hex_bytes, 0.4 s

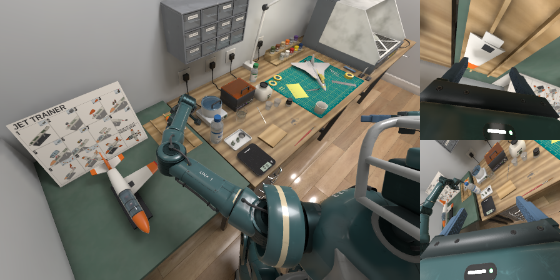R 561 473 480, -64 53 55, 76 43 48, 110. L -159 725 671, -38 89 26, -57 -1 -82, 92. Base. Camera 1582, 2 78 62, 100 -2 0

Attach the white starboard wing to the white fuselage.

80080080080080080000081874E88E987793B2729B800800800
